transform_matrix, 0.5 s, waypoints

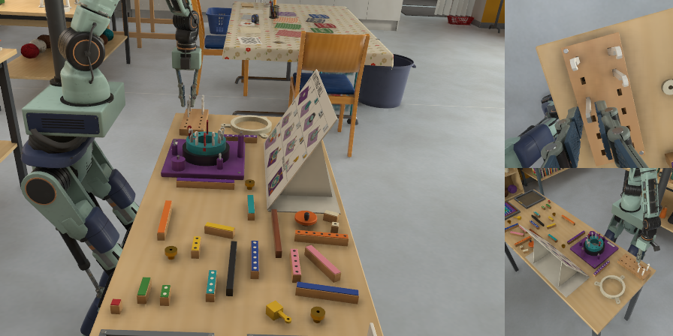R 290 288 87, 0 0 -100, 100 0 0, 20. Base. Camera 488 -1375 686, 2 89 -46, 100 0 4
matrix: 0.002 1.000 0.004 0.290 1.000 -0.002 -0.001 0.288 -0.001 0.004 -1.000 0.087; gripper: 0.020
base: 0.000 0.000 0.000

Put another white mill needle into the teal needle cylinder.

matrix: 0.005 1.000 0.005 0.290 1.000 -0.005 0.000 0.288 0.000 0.005 -1.000 0.087; gripper: 0.001
